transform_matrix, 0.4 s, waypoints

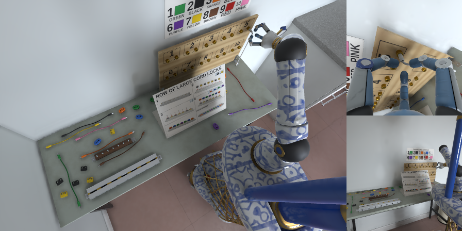R 698 -209 285, 91 23 -35, -36 1 -93, 25, tips 0 -21 132, 18 10 132, -18 10 132. Base. Camera 32 497 1016, 38 -16 -91, -29 -96 4
matrix: 0.209 -0.360 0.909 0.698 -0.974 0.008 0.227 -0.209 -0.089 -0.933 -0.349 0.285; gripper: 0.025; thumb: 0.000 -0.021 0.132; index: 0.018 0.010 0.132; middle: -0.018 0.010 0.132
base: 0.000 0.000 0.000

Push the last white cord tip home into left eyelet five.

matrix: 0.325 -0.598 0.733 0.669 -0.935 -0.322 0.151 -0.207 0.145 -0.734 -0.663 0.334; thumb: 0.000 -0.021 0.133; index: 0.017 0.010 0.132
base: 0.000 0.000 0.001
